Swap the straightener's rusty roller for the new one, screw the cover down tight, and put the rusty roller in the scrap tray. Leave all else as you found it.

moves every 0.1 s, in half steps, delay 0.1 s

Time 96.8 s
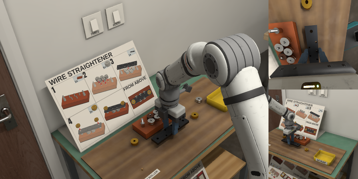C535 R516699457501600500564499423036e543583388

R500530498
R498514500
R500504500500500500514
hold
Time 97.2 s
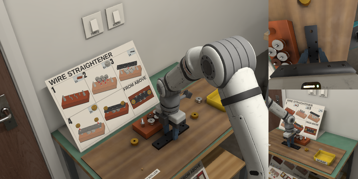C535 R516704457501600500564500423036e542586391

hold
hold
hold
hold
hold
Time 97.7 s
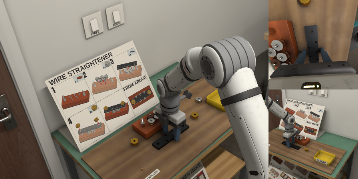C535 R516705457501600500564500423050e542586391

hold
R500482500500500500485
R498462500
R494436505
R487424513500506500500
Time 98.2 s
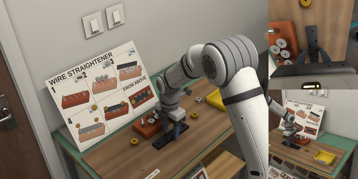C535 R516699457501600500564500423043e543585389

R473440529500540500500
R456466543500578500500
R445488554500598500500
R440496560500600502500
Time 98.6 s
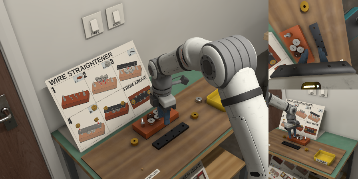C535 R509689464501600500531500405035e541584388

R442500560500596502500
R447504554500586500500
R461510536500560500500
R478516518500532502500
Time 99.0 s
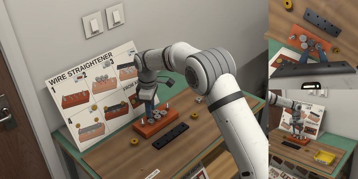C535 R497689476501600500467500406035e535595397

R493512509502514502500
hold
R500500500500500500500
hold
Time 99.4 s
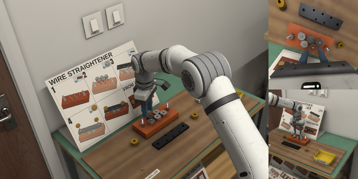C535 R496691478501600500458500409035e533599400

hold
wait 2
R500502500
R500506500
R502510500
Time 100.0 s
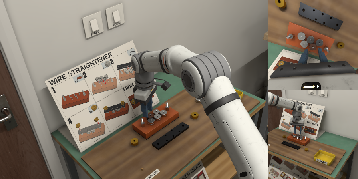C535 R496691478501600500458500409035e533599400

R502510500
R500510500
R500512500
R500512500
